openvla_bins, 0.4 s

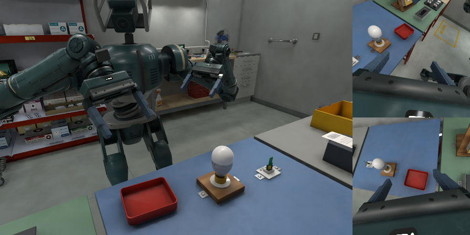R -110 11 482, 53 84 -8, -66 35 -67, 110. L 76 -98 751, -48 80 -36, -81 -25 53, 110. Base. Camera 431, 0 -92 -39

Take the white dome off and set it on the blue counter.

143 133 134 122 122 135 255 128 128 128 128 128 128 255 128 128 128
